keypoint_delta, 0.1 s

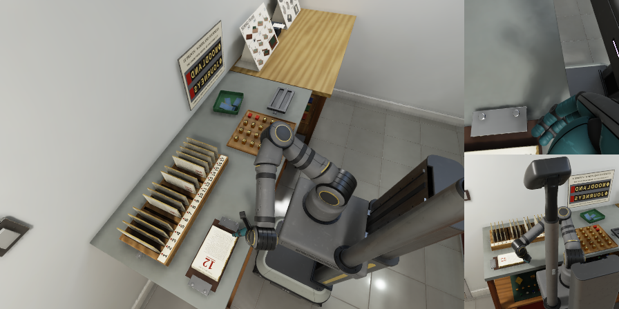R -8 834 244, -74 67 7, 63 66 42, 22, tips 13 22 104, 17 57 105, 3 56 105. Base. Camera 887, -3 81 59, 100 4 0

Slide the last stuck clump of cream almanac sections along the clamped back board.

R439488512526529470522518471t500500500i500499500m501500500
